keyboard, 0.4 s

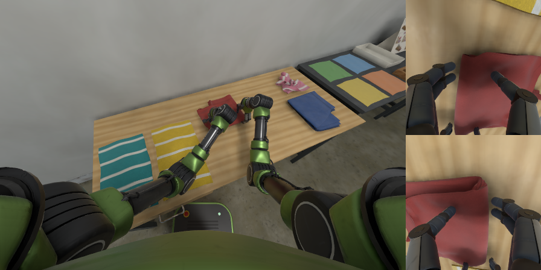R 250 687 583, -6 99 13, 39 14 -91, 64, tips 0 -41 146, 12 40 146, -12 40 147. L 65 687 507, -6 99 13, -44 -14 89, 64, tips 0 41 146, 12 -40 147, -12 -40 147. Base. Head 0 57. Camera 1530, 0 84 54, 100 0 0

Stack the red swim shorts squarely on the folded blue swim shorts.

R> f11 w1 L> f12 w1
